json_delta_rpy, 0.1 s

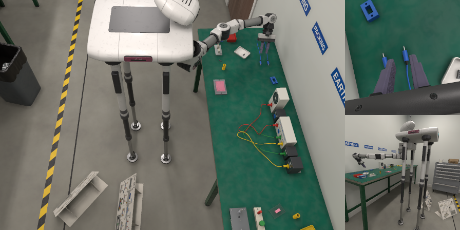R 806 281 893, -3 -57 -82, -100 8 -1, 26. Base. Camera 96 -1126 2375, 3 51 -86, 100 -1 3

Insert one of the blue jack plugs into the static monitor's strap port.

{"arm": {"position": {"x": 0.6, "y": 2.3, "z": -4.2}, "rotation": {"roll": -0.3, "pitch": -0.2, "yaw": -0.4}}}
